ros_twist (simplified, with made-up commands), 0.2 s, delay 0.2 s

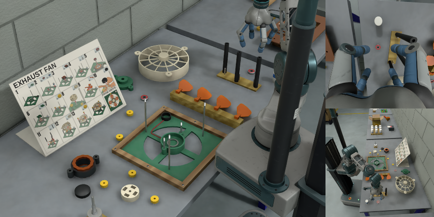R 449 -362 958, -1 1 -100, 52 86 0, 82, tips 0 -48 158, 53 0 158, 0 53 158, -53 0 158. Base. Camera -609 1089 2024, 58 -52 -63, -67 -74 0

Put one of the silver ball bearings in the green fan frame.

twist: {linear: {x: 0.007, y: -0.009, z: -0.202}, angular: {x: 0.00, y: 0.00, z: -0.07}}
gripper: {position: 0.046}
thumb: {thumb_x: 0.000, thumb_y: 0.019, thumb_z: 0.000}
index: {index_x: -0.038, index_y: 0.000, index_z: 0.000}
middle: {middle_x: 0.000, middle_y: -0.038, middle_z: 0.000}
ring: {ring_x: 0.038, ring_y: 0.000, ring_z: 0.000}
cmd_vel: {linear: {x: 0.000, y: 0.000}, angular: {z: 0.00}}
